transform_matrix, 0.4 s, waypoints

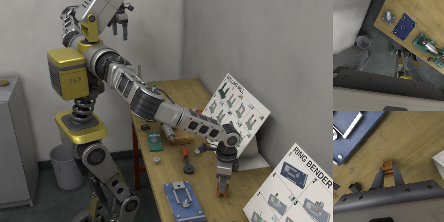R 235 -630 43, 0 0 -100, 74 67 0, 24. L 339 342 343, 0 0 -100, 0 -100 0, 110. Base. Camera -438 -1276 815, 49 74 -46, 83 -55 1
right matrix: -0.668 0.744 0.002 0.235 0.744 0.668 0.004 -0.630 0.001 0.004 -1.000 0.043; gripper: 0.024
left matrix: 1.000 0.001 -0.001 0.339 0.001 -1.000 0.000 0.342 -0.001 0.000 -1.000 0.343; gripper: 0.110
base: 0.000 0.000 0.000

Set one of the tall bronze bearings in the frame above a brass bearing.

right matrix: -0.692 0.722 0.004 0.244 0.722 0.692 0.003 -0.579 0.000 0.005 -1.000 0.105; gripper: 0.020
left matrix: 1.000 0.001 0.000 0.339 0.001 -1.000 -0.001 0.342 0.000 0.001 -1.000 0.342
